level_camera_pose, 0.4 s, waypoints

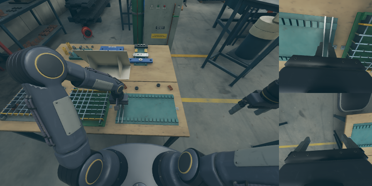R 496 464 234, 0 100 0, -100 0 3, 110. L -124 646 363, 0 100 0, -100 0 3, 17. Base. Camera 722, 0 80 60, 100 0 0
R624616308500600500400500503110 L469661341500600500400500503017 B500500500

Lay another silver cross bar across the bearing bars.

L471666340500600500400500503017
